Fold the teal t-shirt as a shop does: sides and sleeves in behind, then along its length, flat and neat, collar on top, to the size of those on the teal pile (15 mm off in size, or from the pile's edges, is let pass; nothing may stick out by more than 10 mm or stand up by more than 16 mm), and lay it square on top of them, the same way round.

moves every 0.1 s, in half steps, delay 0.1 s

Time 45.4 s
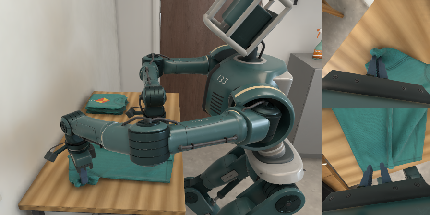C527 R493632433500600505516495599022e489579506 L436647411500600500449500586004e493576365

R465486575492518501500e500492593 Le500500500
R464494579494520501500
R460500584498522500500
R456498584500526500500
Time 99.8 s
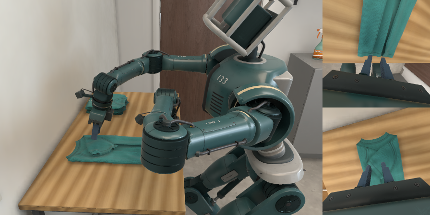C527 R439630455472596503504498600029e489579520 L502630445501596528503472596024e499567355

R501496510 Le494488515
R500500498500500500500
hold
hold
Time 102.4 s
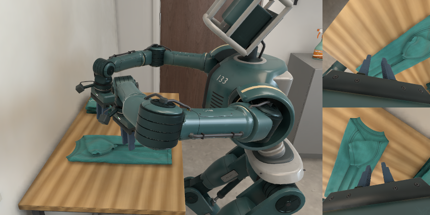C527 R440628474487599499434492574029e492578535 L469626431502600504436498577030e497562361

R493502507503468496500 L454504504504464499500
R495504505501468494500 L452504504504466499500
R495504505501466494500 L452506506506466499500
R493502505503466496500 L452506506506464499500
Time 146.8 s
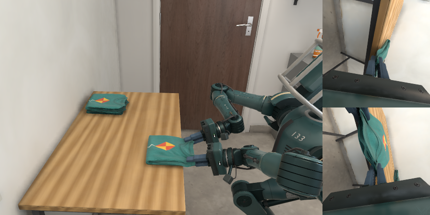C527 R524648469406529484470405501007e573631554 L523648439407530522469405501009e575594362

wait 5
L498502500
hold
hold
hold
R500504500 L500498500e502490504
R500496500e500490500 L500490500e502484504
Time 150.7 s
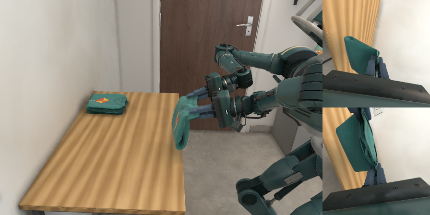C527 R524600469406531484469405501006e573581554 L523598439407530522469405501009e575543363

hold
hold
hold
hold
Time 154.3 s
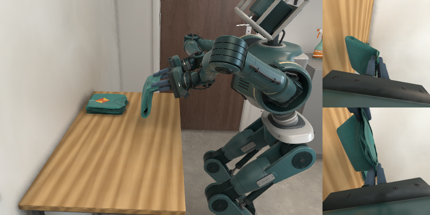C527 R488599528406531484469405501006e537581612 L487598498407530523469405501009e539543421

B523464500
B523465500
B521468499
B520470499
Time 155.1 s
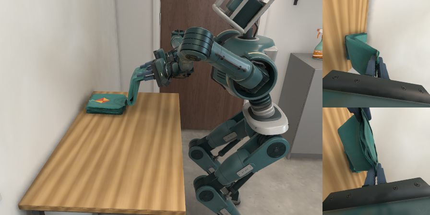C527 R473599554406531484469405501006e522581638 L471598524407530523469405501009e524543447

B509487500
B506491500
B504494500
hold
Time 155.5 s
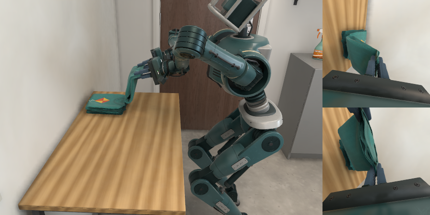C527 R470599558406531484469405501006e520581642 L469598528407530523469405501009e521543451

hold
hold
hold
hold
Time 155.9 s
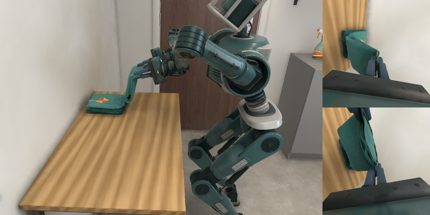C527 R470599558406531484469405501006e519581642 L469598528407530523469405501009e521543451

R488498504 L488498504
R477496507 L476498505
R467496510 L469498508
R465496509500498498500 L465496509500498498500
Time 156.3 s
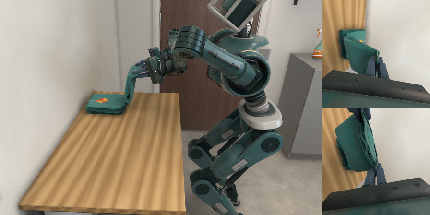C527 R466599559406531484469405501006e520580643 L465598529407530523469405501009e520544452

R459496509 L461496509
R457496510 L457498510e494498513
R453498510 L453498510500500498500
R451496510498498498500 L451498510
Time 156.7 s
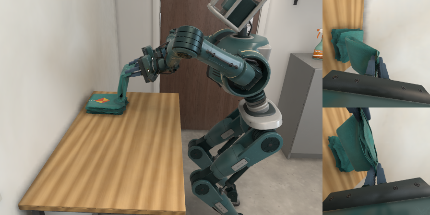C527 R457598561407532484468405500006e521580645 L456597531408532522468405501009e519544455

R449498509 L449500511
R445498509e498492496 L447500509500498498500e491508507
R444500507500500498500 L444498507e490504519
R444498507 L444498507e489502522
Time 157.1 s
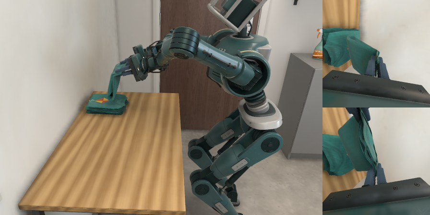C527 R446598563407533483467406501006e521579644 L445597533408533521466406501009e516545458

R444500505500498498500 L444500507500500498500
R442502505500498498500 L444502503
R442502503499500496500 L444502503501500496500
R442502503499500496500 L442504503
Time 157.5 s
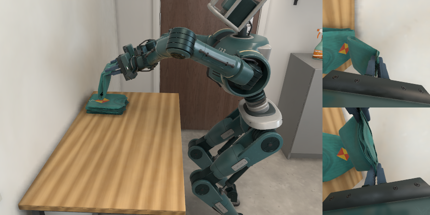C527 R433598564408535483464407501006e518579641 L433597534409535521464407501009e514547462

R446504503 L446504503499500496500
R448506503500500498500 L450508502
R452508500499500496500 L454506500500500498500e485526512
R458508501499500496500 L458510499499500496500e487526510
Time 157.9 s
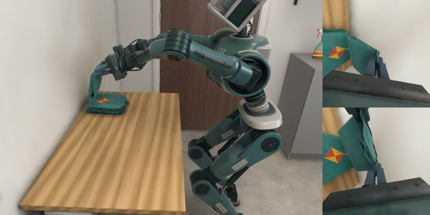C527 R422600564409537482462407500006e516579636 L422599534409537521462407501009e511551465

R466512502 L464512501e489520511
R472516502500500498500 L472516504500500498500e490514515
R478522501499500496500 L478520501502500498500
R482522500 L482524500
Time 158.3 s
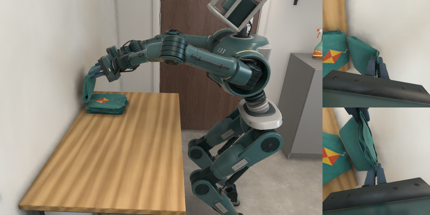C527 R416603565410539482460408501006e514580632 L415602534410539520460408501009e508555468

R490516499 L490516499500500498500
R496506501
hold
hold
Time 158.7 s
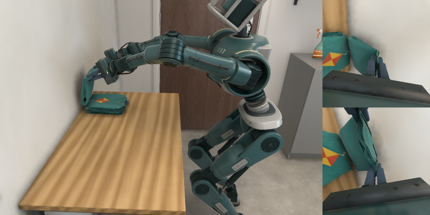C527 R414605564410540482460409501006e513581631 L414604534411540520459409501009e508556469

hold
hold
hold
L502500500
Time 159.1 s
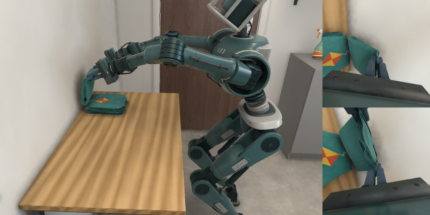C527 R414605564410540482460409501006e513581632 L414604534411540520459409501009e508556469

hold
hold
hold
hold
R500500500500502500500 L496500501500502500500
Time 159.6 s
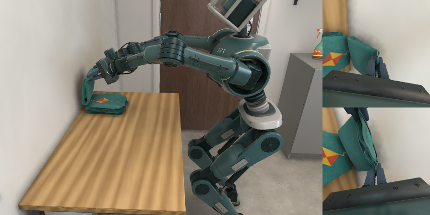C527 R414605564410540482460409501006e513581632 L414604534411540520459409501009e508556469

R500502500500506500500 L492502499500506500500
R500504498500508498500 L488504500500508500500
R500506498500508498500 L488506500500508500500
R500508500500508500500 L492508501500508500500
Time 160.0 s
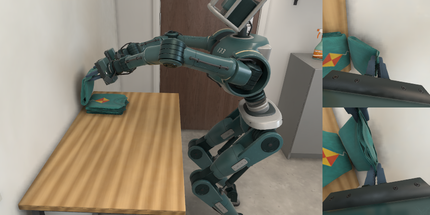C527 R414606564410540486459409502006e513581630 L412604534412540524459409502009e507557469

R500510500500508500500 L494508501500508500500
R502512500500508500500 L498512500500508500500e496522486
R504514499500504498500 L502516500e496524486
R508520499500502498500 L506520499502502498500e498518488
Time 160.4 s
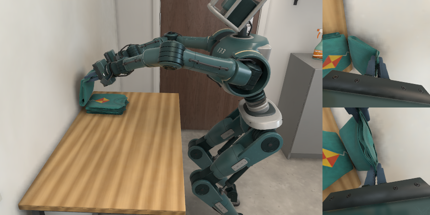C527 R415608564409540491459409505006e512583628 L411607534413540529459409505009e507561466

R512520500499502496500 L510518501501502496500e499510492
R518520500499500496500 L516520500499500496500
R522518499499498496500 L522518497499498496500
R528520500499496496500 L532518498499496496500
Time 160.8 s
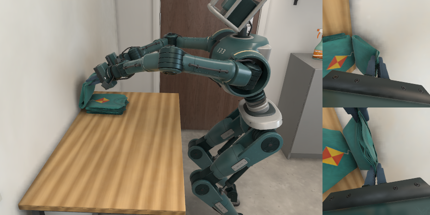C527 R417612564410542491457410505006e513585630 L414611534414542529457410505008e507562464

R532518498499496496500 L538518499499496496500
R534518498499496496500e508500517 L540520499499496496500
R534520498499496494500 L540520499499496496500
R534522500499496494500 L540520499499496494500
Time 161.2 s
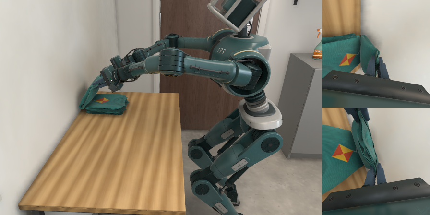C527 R424616564411545488454411504006e515585634 L422615534415545527455411504008e508563461

R536524499501496494500 L540524497499496492500
R534522498501496494500 L538522497499496494500e503498496
R532522498499496494500 L536522499499496494500e502498500
R530524500499496494500 L534524500499496496500e502500498
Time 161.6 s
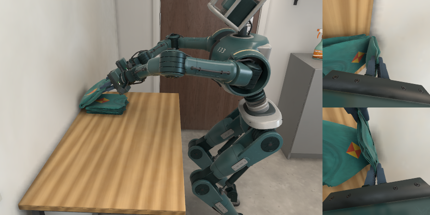C527 R431620564414549486451413503006e517587637 L430619533416548524451413503008e508563460

R530524500 L534524500499496496500e499506496
R528526498499498496500 L532526498499498496500
R526524497499498496500 L528522498499498496500
R522522499499498496500 L524520499499498496500
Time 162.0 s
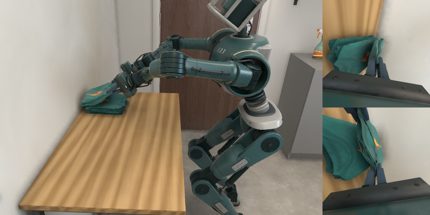C527 R437625564416551484448415502006e518589640 L437624533417551522448414502008e508565459

R522520499499498496500 L524520499499498496500
R520520499499498496500 L520520499501498496500
R518518500501498496500 L518520500501498496500
R514516500 L516516500
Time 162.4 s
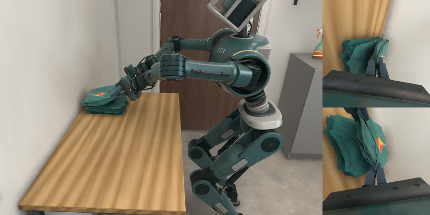C527 R442630563417553482446416501006e519591641 L441629533418553521446416501008e508567458

R512516500499500496500e500498500 L514514500500500498500
R512514498 L512514500499500496500
R510510499500498498500 L510514499
R506508499
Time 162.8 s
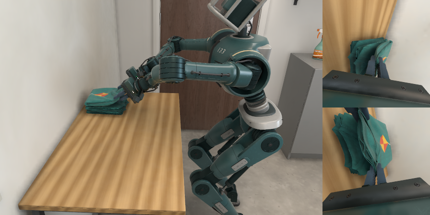C527 R445633563418555482444417501006e520591642 L444632533419555521444417501008e508568458

hold
hold
hold
R504502501 L504500499
R508502501500500498500 L508502499500498500500
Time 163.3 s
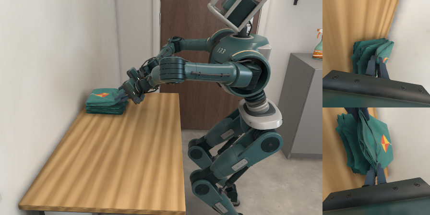C527 R445633563418555482444417501006e520591642 L444632533419555521444417501008e508568458

R508504503 L512504498500498498500
R508506503 L510508499
R508510501500500498500 L508508497
R506512499 L504510498500500498500e499498506
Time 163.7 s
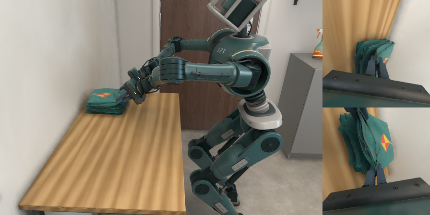C527 R447634564419555482443418501006e521592643 L446633533419555520444417500008e508569458

R502512500 L502512500
R500510502500500498500 L502510500
R500506500 L502508500
hold
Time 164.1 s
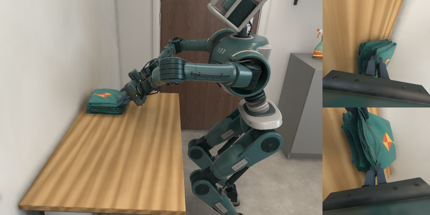C527 R447636564419556482443418501006e521593643 L447635533420556520443418500008e508569458

hold
hold
R498498500502500500507 L498498500500500500506
R496496501500500500514 L496494501500500500513
R496494501 L496494501
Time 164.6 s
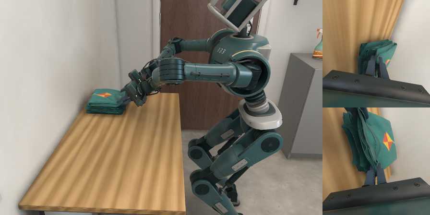C527 R447636564419556482443418500014e520593643 L447635533419556520443418500015e508569458

R496494501500500500509 L496496501500500498508
R494492501 L494494501
R494494501500500500507 L496494501500500500507
R496492501 L496492501
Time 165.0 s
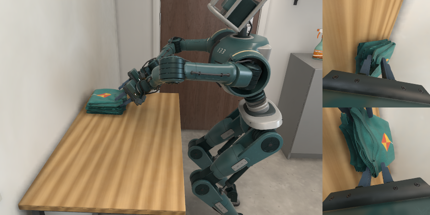C527 R446635564419556482443418501031e520592642 L446634533420556520442418501031e508568458

R498494498 L498496498
R502494500 L502496498
R508496499 L508496499
R514498500 L514496500
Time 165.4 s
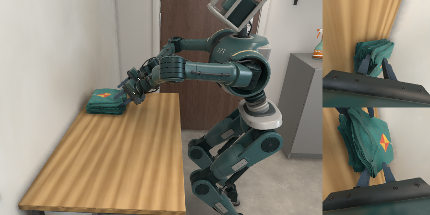C527 R446634564419556482443418501034e520591643 L446633532420556520443418501034e508567458

R520498499 L520496499
R524498499 L524496499
R528496498 L528496498
R530498498 L530496498
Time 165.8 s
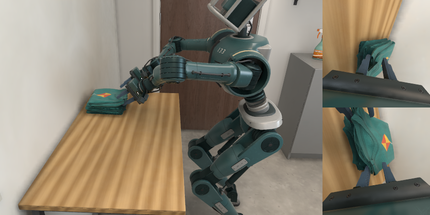C527 R450633564419556482443418501034e522592644 L450632532420556520443418501034e509567456

R532496498 L530496498
R532492498 L532490500e504488498
R530484500502500498500 L530484498500500498500
R521476505500500488500 L519478493498500488500
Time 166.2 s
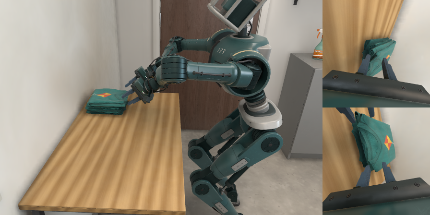C527 R457632563419556482443418501034e523591646 L457631532420556520443418501034e510565455

R511468511499502478500e501458508 L509470489499500478500
R506462513498502472500e498450502 L502462486498500470500
R506458513500502468500 L502460484498502468500
R508460513500500468500 L502460484498502468500
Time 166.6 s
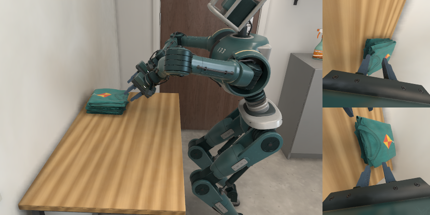C527 R460625566429568483430428502034e523582647 L459624530430569520430429501034e514556452

R507460511498500470500 L500460486500502470500
R507466511499500474500 L502466488501502474500
R505472509499500478500 L503474490499500478500
R502484504 L501486494498500486500
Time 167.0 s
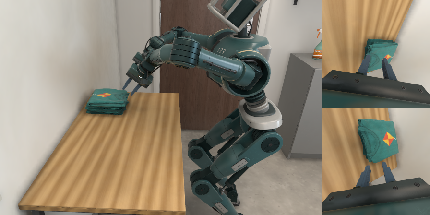C527 R461617569444581483417444502034e523576647 L460616527446581521417444503034e518550450

R502494500499500496500
L500502500500500500500
hold
hold
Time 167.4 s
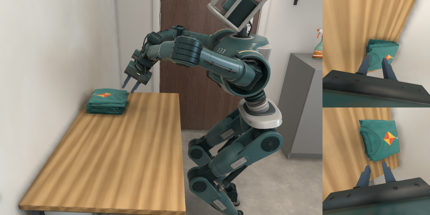C527 R461616569447583483415447502034e523576647 L460615527449583520415447503034e518550450

B500501500
B504505500
B511513501
R498502500 B519521502
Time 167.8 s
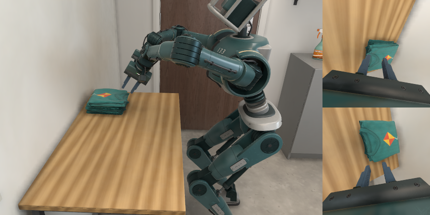C527 R460616567447583483415447502034e521576644 L458615525449583520415447503034e516550447

B523527502
B525528502
B522526501
B517519501
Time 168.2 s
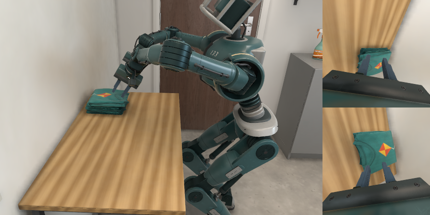C527 R449616555447583483415447502034e510576633 L447615513449583520415447502034e506550436

B509511501
hold
hold
hold
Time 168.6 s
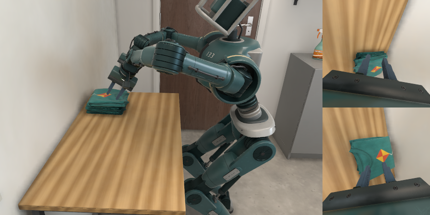C527 R447616552447583482415447502034e507576630 L445615510449583520415447502034e504550433

hold
hold
R498500502500500498508 L498500502500500498508
R491502511499500494500 L490502517499500494500
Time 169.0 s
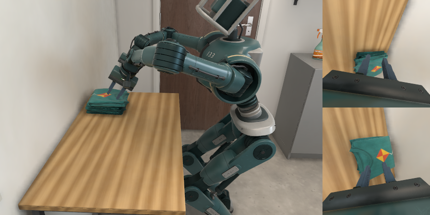C527 R447616553448583482415447502039e508576631 L445615510449584520415447502037e504550434

R483504522499500488514 L482504532501500488517
R475506529498500482500 L475506545500500482500
R472508532499500476516 L474508550499500478516
R470512532499500474500 L470514552499500474500
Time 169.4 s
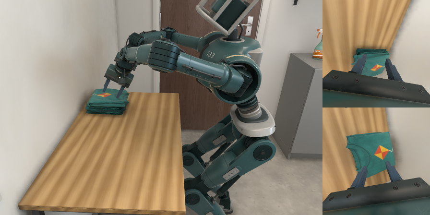C527 R442617558458589482409458502062e507576630 L441616518459589520409458502063e498552443

R470516532499500474520 L468516550499500474520
R469518530499500472500 L467518546499500472500
R469520524498500470517 L471520540500502470517
R470522516498502470500 L472524532501500472500
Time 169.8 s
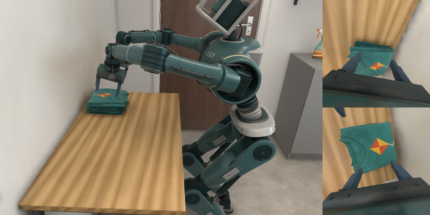C527 R435621564478596482403478502091e503578625 L434620528479596519402478503091e492560459

R471526508499502474507 L471526524499500476506
R470530504499500478500 L470530518499500478500
R472536501500500482500 L471534514500500480500
R480538498498500486500 L481538506500500486500
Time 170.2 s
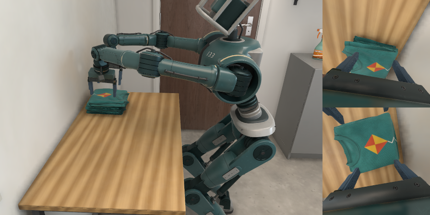C527 R429628565495598481400495503098e498580614 L428627532497598519400496504097e489570475

R492536499499500490500 L492534503499500492500
R498532500 L496532500500498496500
R498530500502500498503 L498530502500498498503
R498528500 L498526500
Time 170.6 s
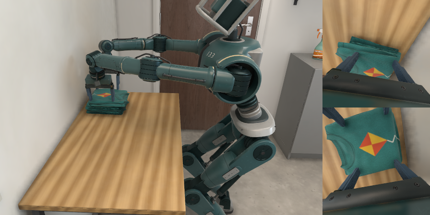C527 R428635565500598481400500503099e496583610 L427634533501598519400500503100e489576480

R500522498e502504500 L500522500
R500512500500500502497 L500514500
hold
R500504500
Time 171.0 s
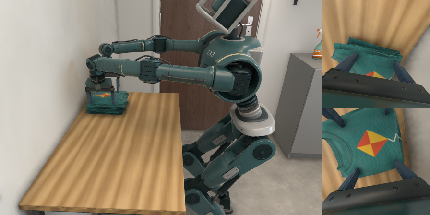C527 R428637565499598481400500503098e496584610 L427636533501598519400500503100e489577480

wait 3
R500502500500500498503
hold
R500504498
R500504498500500500497 L500504500
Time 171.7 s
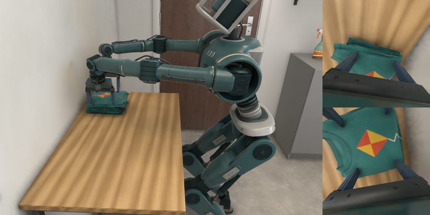C527 R428637565500598481400500503101e496584609 L427636533501598519400500503100e489577480

hold
R500504500
hold
hold
hold
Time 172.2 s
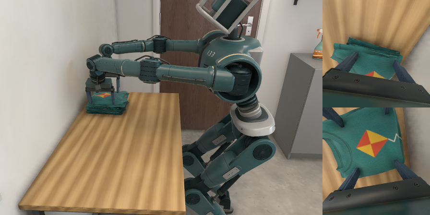C527 R428638565499598481400500503098e496584610 L427636533500598519400500503100e489577480

R500504500500500500503
hold
hold
R500504500500500498497
hold
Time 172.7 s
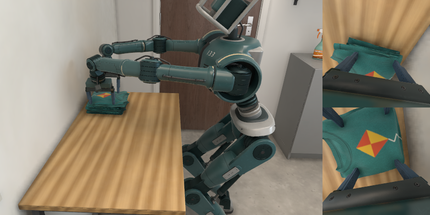C527 R428638565499598481400499503100e496584610 L427636533500598519400500503100e489577480

R502504498
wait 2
R500504500
R500504500500500498503
hold
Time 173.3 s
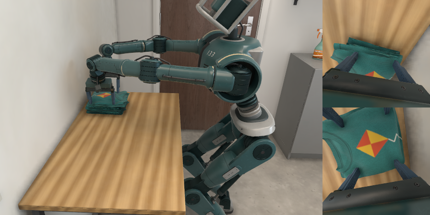C527 R428638565499598481400500503098e496584610 L427636533500598519400500503100e489577480

hold
R500504500500500500497
R498504500 L498504498
L496504498
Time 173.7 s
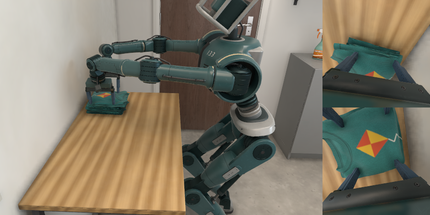C527 R428638565499598481400499503098e496584610 L427636533500598519400500503100e489577480

R496504498 L496504500
R494504499 L494504501
R492504499 L492504499
R492504501500500498503 L492502499
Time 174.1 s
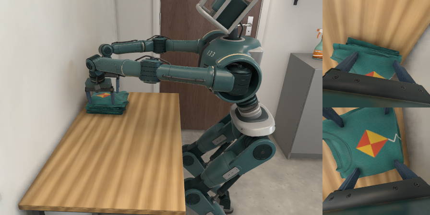C527 R428638565499598481400500503098e496584608 L426636533501598519400500503100e489577482

R492502501500500500503 L492502499
L494504501
R496504500500500500497
hold
